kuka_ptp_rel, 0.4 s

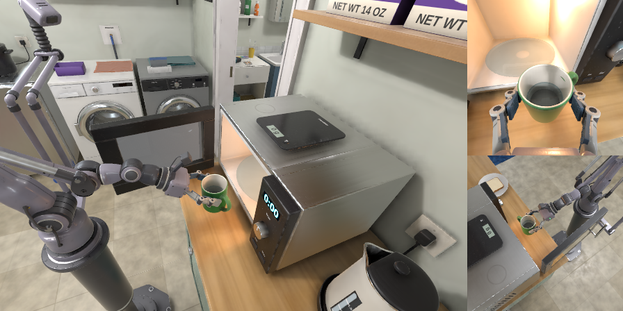R joints 5 -21 132 -13 28 15, 410 -57 1031, 87 -17 -46, -20 -98 0, 77. Camera 265 -473 1531, 34 70 -63, 92 -38 7

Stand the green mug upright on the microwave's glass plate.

PTP_REL {A1 -0.59, A2 15.14, A3 4.38, A4 7.91, A5 -0.26, A6 -8.70}
GRIP(67.9)
